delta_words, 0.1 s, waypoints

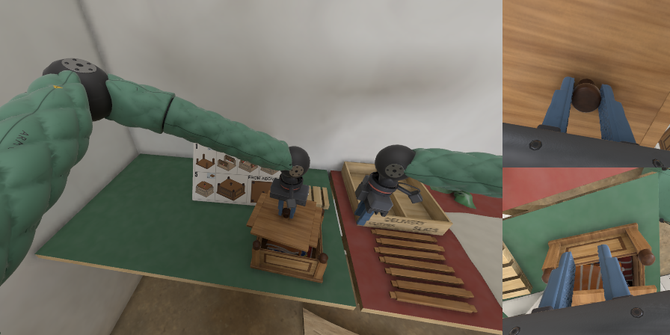R 333 509 426, -10 99 2, -21 0 -98, 26. L 116 545 474, 0 100 0, -94 0 35, 27. Camera 733, 0 60 80, 100 0 0

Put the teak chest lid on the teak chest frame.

R left 1 cw 1 L right 16 near 4 ccw 5 close 27
